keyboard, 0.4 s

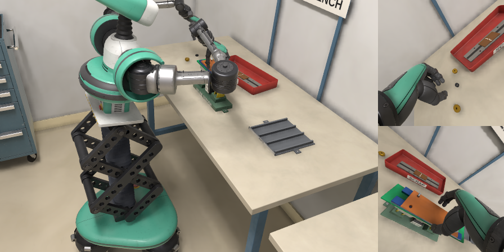R 143 716 1491, 0 100 1, 92 -1 40, 58, tips 16 9 125, 24 82 126, 6 82 125, -10 42 56, -22 41 51. L 66 747 1897, 0 100 0, -91 0 -40, 22, tips 14 -29 124, 21 -65 125, 4 -65 125, -13 -66 121, -28 -68 109. Base. Camera 1750, 1 58 81, 100 -2 0

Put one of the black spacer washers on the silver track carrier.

R> d28 r40 s55 z8 thumb 0 -1 0 index 0 2 0 middle 0 2 0 ring 0 -1 6 little 0 -1 4 L> d32 f76 w12
